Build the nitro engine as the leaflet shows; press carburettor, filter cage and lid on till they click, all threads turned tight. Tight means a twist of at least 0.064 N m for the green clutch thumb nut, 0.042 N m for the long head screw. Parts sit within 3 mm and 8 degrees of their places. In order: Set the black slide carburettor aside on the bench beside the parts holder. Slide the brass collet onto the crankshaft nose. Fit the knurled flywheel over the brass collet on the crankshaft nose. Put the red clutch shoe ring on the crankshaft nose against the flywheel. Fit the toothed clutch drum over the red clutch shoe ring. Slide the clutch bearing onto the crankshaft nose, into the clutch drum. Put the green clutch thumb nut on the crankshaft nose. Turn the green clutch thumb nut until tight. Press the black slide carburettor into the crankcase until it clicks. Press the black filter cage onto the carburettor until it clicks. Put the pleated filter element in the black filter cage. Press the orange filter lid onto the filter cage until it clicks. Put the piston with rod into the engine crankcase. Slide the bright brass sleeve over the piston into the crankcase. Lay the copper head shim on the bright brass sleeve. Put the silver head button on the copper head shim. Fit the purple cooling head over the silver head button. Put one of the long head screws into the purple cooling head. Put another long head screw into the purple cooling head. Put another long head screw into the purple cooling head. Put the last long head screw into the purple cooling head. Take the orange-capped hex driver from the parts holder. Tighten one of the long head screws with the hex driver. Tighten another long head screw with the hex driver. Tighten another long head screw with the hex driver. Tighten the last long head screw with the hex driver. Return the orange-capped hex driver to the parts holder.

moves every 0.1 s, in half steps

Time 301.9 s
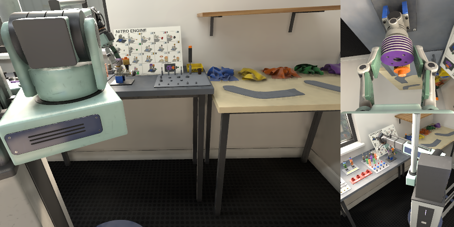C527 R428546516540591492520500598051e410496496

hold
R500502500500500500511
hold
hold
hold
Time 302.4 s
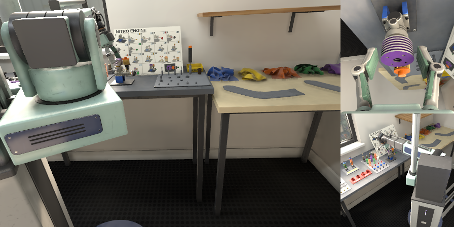C527 R428546516540591492520500598062e410496496

hold
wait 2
R500492500
R502484500
R508468503
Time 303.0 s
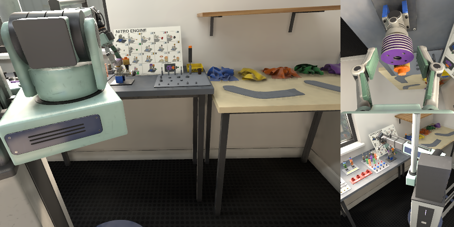C527 R428545516540591492520500598062e410495496

R521456508500498504500
R544446520501496508500
R567446530501494514460
R588464545502494518460
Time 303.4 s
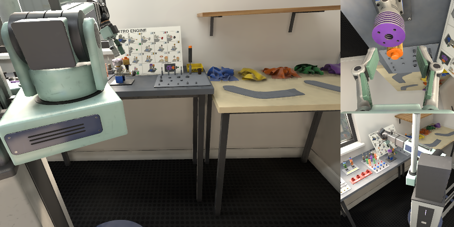C527 R435537519536593493518500598056e416489498

R603488555502492522460
R610518565502492524472
R614540568502490524500
R612554571502490524500
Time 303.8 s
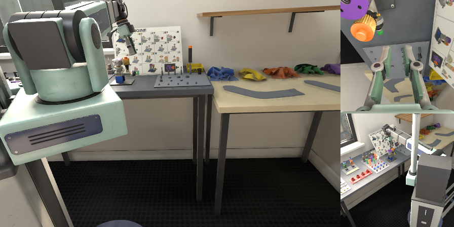C527 R451539529524597495513502599019e435487506

R614562570502490524500
R616562566504490526500
R619560558504490526500
R620554544506490524500
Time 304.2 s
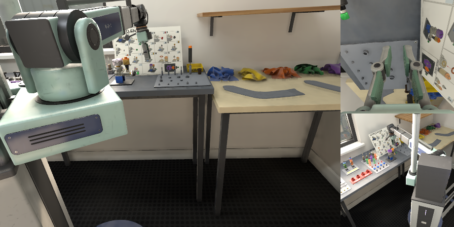C527 R467548538512599497508502600019e456494515

R617550528504490522500
R598548516504492518500
R577546505503494514500
R546540500
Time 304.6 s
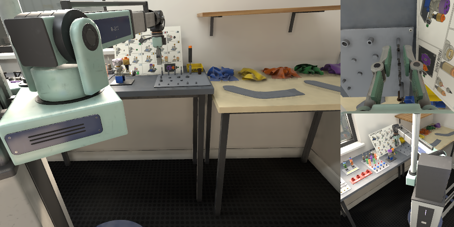C527 R483555541501600499504501600019e476500518

R524532498
R510520499
hold
hold
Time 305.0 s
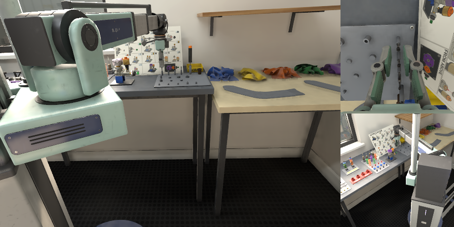C527 R486559541500600500503500600019e479503517

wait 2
R500504502
R498510502
R498514502
R498516502
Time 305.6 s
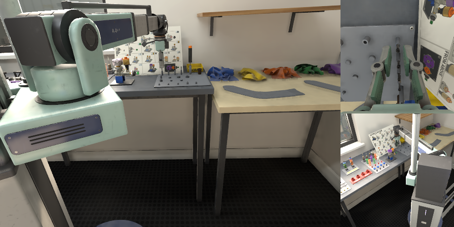C527 R486560541500600500503500600019e479504517

hold
hold
hold
R500500500500500500481
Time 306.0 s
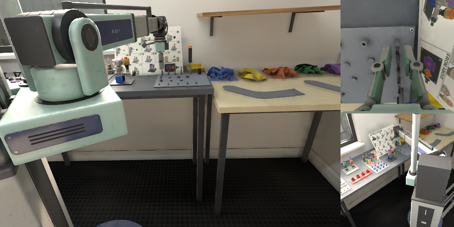C527 R486562542500600500503500600019e479505518

hold
hold
hold
hold
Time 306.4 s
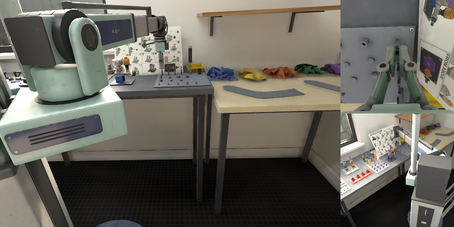C527 R486562542500600500503500600005e479505518

hold
hold
R500494500
R500486500
R500472500
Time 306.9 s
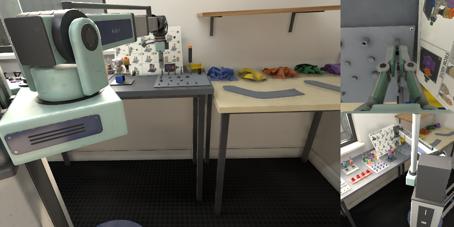C527 R486561542500600500503500600005e479505518

R500460500
R500448500
R498440498
R488436495
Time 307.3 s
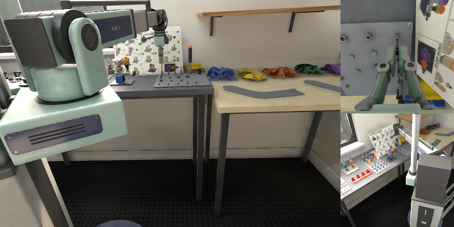C527 R486554542500600500503500600005e479499518

R471436486
R444440477
R419442467
R394446463
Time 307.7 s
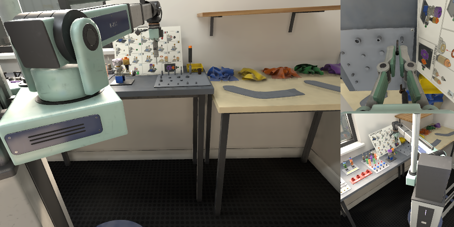C527 R477544538500600500503500600005e473491515

R376446461
R366450461
R364450462
R364450460
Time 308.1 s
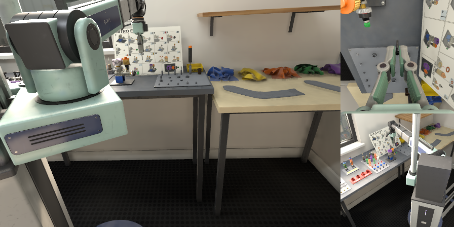C527 R457536532500600500503500600005e456484509

R370450455
R379454444
R394460435
R416474435
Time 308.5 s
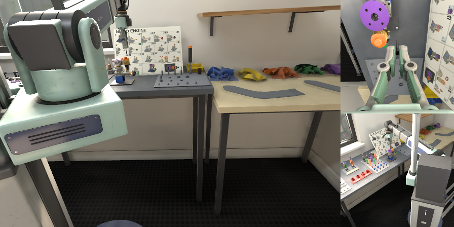C527 R439529524500600500503500600005e440478501

R439488443
R463502461
R482508477
hold
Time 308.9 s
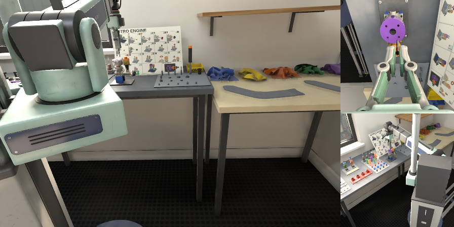C527 R433528518500600500503500600005e433477494

R498506496
hold
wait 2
R500500502
R500502504
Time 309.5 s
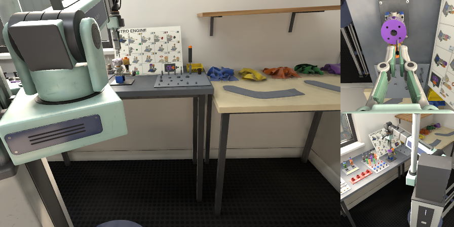C527 R432529518500600500503500600005e433478493

R499506508498500500500
R499508508
R499512506
R498512504
